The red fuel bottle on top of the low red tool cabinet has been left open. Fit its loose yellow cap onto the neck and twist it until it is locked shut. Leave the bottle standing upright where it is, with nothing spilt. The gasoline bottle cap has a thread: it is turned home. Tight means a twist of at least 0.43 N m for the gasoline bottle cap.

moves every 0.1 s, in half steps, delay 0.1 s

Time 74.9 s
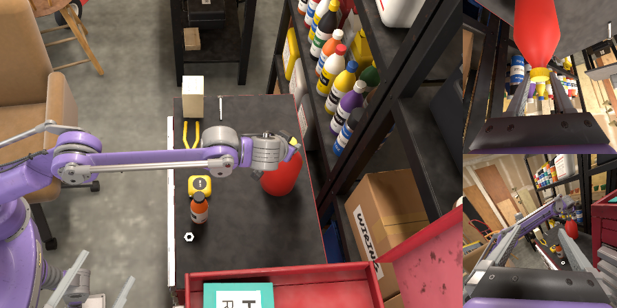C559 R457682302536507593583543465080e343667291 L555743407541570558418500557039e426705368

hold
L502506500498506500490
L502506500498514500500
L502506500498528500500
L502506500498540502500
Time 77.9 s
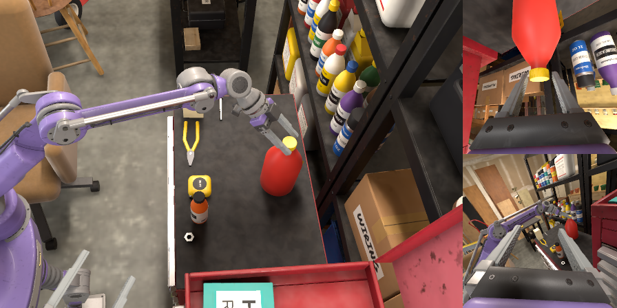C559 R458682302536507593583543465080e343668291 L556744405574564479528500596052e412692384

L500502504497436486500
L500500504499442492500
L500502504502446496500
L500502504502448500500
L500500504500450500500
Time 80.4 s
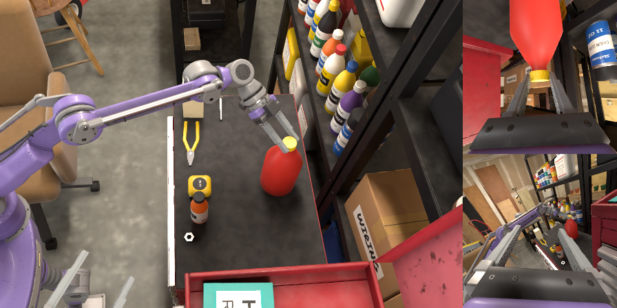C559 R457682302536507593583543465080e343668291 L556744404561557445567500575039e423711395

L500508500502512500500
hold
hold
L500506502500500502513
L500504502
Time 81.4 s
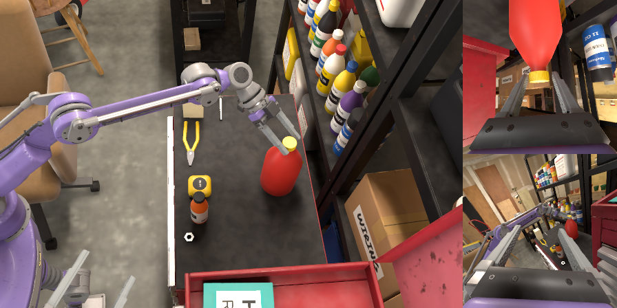C559 R458682302536507593583543465080e343668291 L556744404571557460549501587052e416698390

R500502502 L501502506502422502500
R499504506 L498500504502430500500
R499506512 L500498504502440500500
R500508520 L501498506500444500500
R499518538 L501500506500446500500
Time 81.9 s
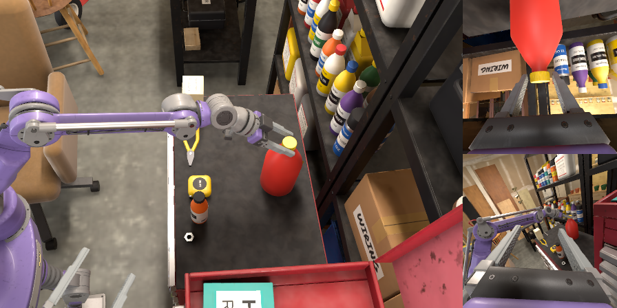C559 R457683304536507593583543465080e342668290 L556744405582558504495500600052e407685379

R497526556 L500500504500446500500
R498536576498502500500 L500498504500454500500
R500548598496502498500 L500498504500466500500
R506558614496504496500 L500500504500478500460
R512564617496506494500 L500502502502490500460
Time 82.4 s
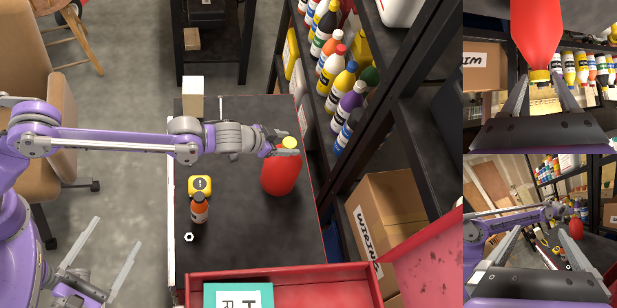C559 R457693324537508593583542463080e334669285 L556744406574557535457501591052e409686372

R522568613491510493500 L500504500500500500460
R531570606489512491500 L500506500500508500460
R545574601487516491500 L500508498500520502500
R560576593485520489500 L502508498500532502500
R573576584483524487500 L502510498498542502500
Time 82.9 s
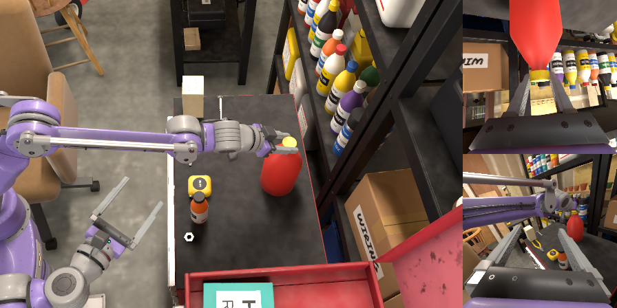C559 R466711353547512587582532452080e342667272 L556744406577557529464500593039e408685373

R583576573483526487500 L502510496498550502500
R590574567483524485500 L502510496500554502500
R596572566481520484500 L502510496500556502500
R602568564481516486500 L502510496500558502500
R607564557483514487500 L500510496500558502500
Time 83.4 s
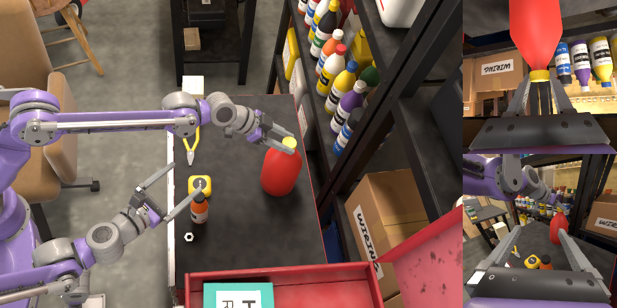C559 R491732374567517573572510432080e378667284 L556744405581557488514500599039e409687381

R613560551485512489500 L500510496500558502500
R618554544489508493500 L500508496500558502500
R622546538496508496500 L500508498500556502500
R627540529498508498500 L500508498500550502500
R625536529498502500500 L500508498500540500500
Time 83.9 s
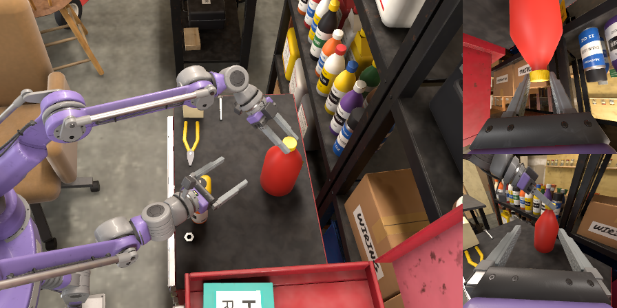C559 R522746385574517566566500425080e405681300 L556744404566557451560500580039e420704393

R620532540500490502500 L500508500500528500500
R607526553500480500500 L500506500500516502513
R589518557500472500500 L500504502
R569512556500468500500 L500504502500498500500
R553508552502468500500 L502502500500490500500
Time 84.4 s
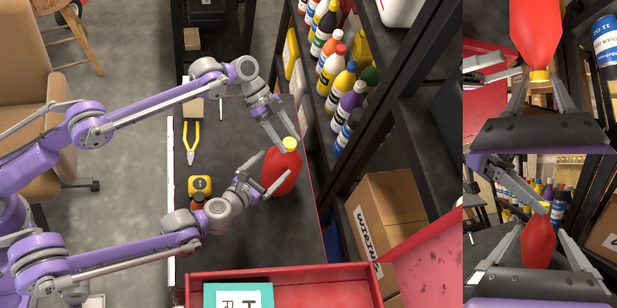C559 R547752397562518576577500437080e422699306 L556745404559557443570500572051e425716397

R534504545502468500500 L502498500500478500500
R523500534502472500500 L500498502500464500500
R514498525500478500460 L498498504502448500500
R506498518500484498460 L500500504502438502500
R501500510502490498460 L500500504500432502500
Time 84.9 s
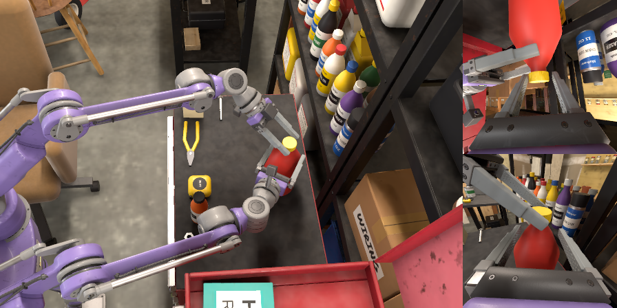C559 R555753407542518589591500457080e435723309 L556745404574557464543500590052e416697390

R500502504502496500460 L500500504500432500500
R502502500500498500490 L501500506502436500500
R502502500500500500490 L501500506502442500500
R502502502500500500490 L502500504500450500500
L502498502500464500500
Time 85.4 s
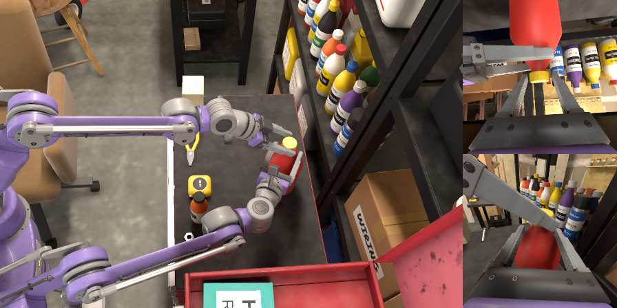C559 R555753408539517591592500461064e436728310 L556744406581557510487500599052e407685377

L502500502500478500460
L500502504500488500460
L500504502500498500460
L500504500500506502460
L502504500500512502500
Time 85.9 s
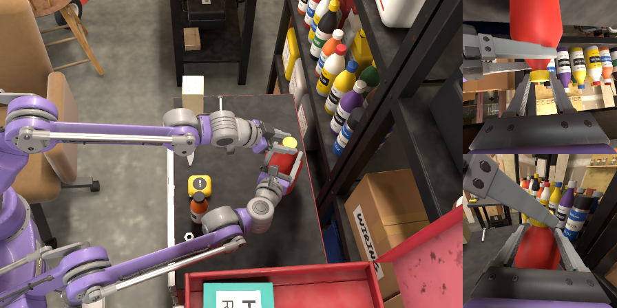C559 R555753408539517591592500461064e436728310 L556744406580557520475500597039e407685375

L502506500500522502500
L502506500500532502500
L502506500500538502500
L502506498500540502500
R502504500 L502506498500540502500
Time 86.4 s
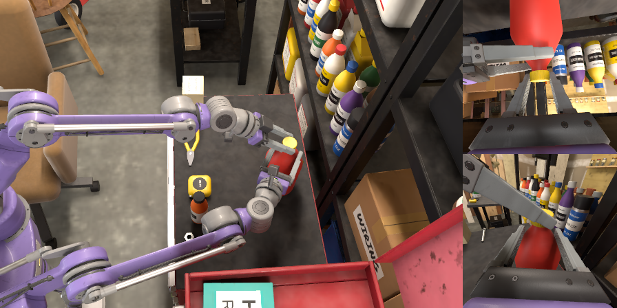C559 R555752408539517591592500461064e436728310 L556744405582557500500500600039e407685378

L502506498500540502500
L502506498500542500500
L502506498500542500500
L500506498500544502500
L500506498502544500500
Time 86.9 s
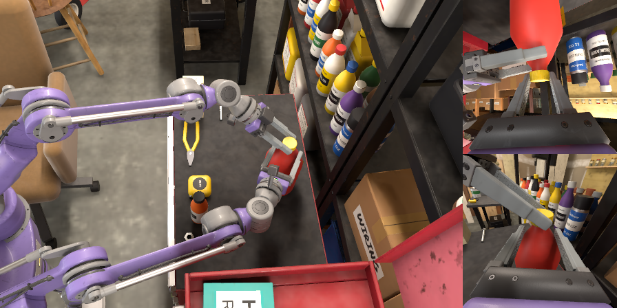C559 R555752408540517590592500460063e436728310 L556744404576557470536500593039e413693386

L500506498500544500500
L500506498500546502500
R502508500498498500490 L502506500502542502500
R502510500498498500490 L502506500502536500500
R502510498498498500490 L502506500500528500500
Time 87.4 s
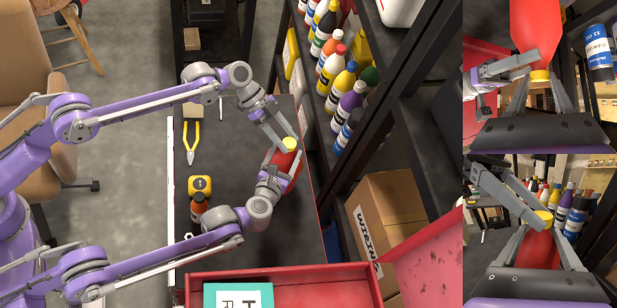C559 R555752408540516590591500459060e436727310 L556744404564558449562500579039e420704393

R502510498496496500490 L500506500500520500500
hold
hold
hold
hold
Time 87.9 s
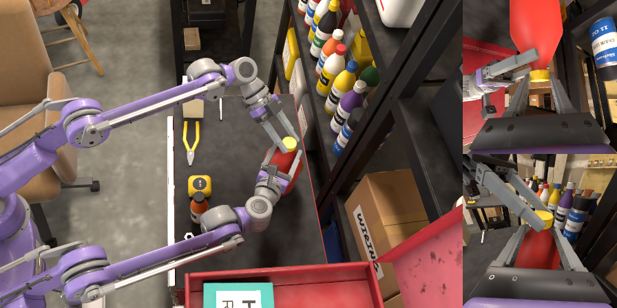C559 R555752408540516590591500459059e436727310 L556744403560558445568500574039e424713396

R502510498496496500520 L500504502500508498523
hold
L500506502500508500500
R502506498498498502500
hold
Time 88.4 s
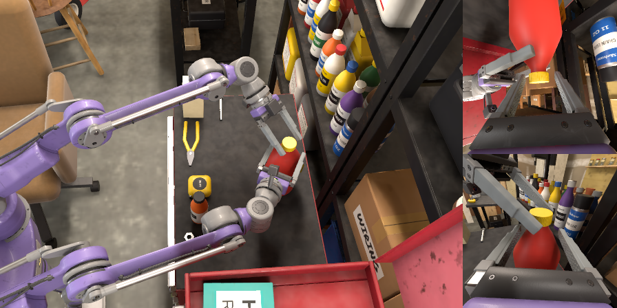C559 R555753408539517590592500460079e436728310 L556745404559557443569500572062e424715397

L498498498
L498500500
R500500496500504500500 L493500507
R495498488500510500500 L483498511
R486496479500518500500 L469492519
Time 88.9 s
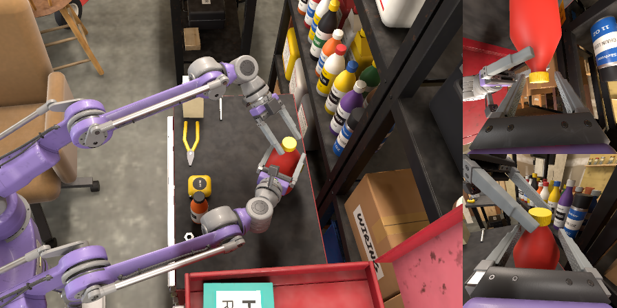C559 R555753407541518589591501458079e436726310 L555745405558557442570500571062e424715397

R479496470500524500500 L458490524
R473494464500526500500 L446486527
R467494463498526500500 L438484525
R459494461498526500500 L434482522
R455494462500524500500 L431480516
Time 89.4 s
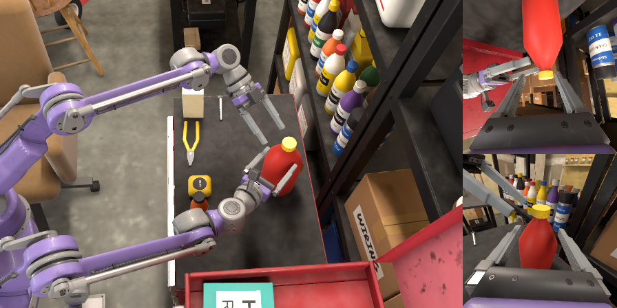C559 R547751397562518577578500437079e424701306 L540741411559557442570500571062e413697396

R455494466500520500500 L435480510
R462496473500516500500 L442482507
R472498480498510500500 L458486504
R483500489498506500500 L474492500
R494500497 L490498499
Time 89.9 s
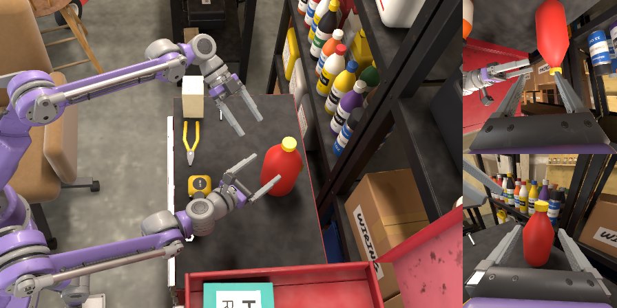C559 R538750391571517568569500428079e416691304 L526736413559557442570500571062e403687393

L498500500
hold
hold
hold
hold
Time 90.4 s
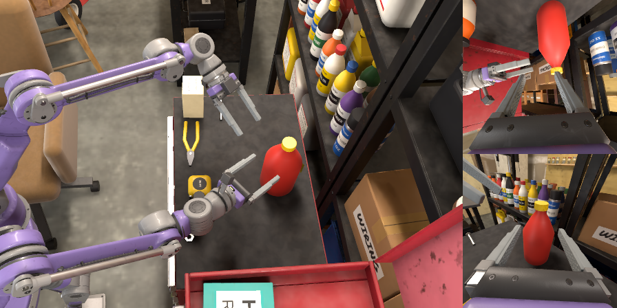C559 R538750391571518568569500428079e416691304 L526736413558557442570500571062e403686393

hold
hold
hold
hold
hold
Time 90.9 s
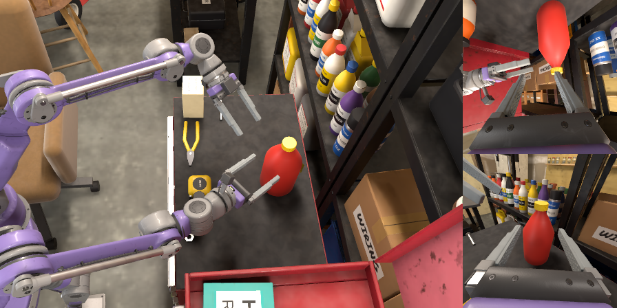C559 R538750391571518568569500428079e416691304 L526736413558557442570500571062e403686393

done
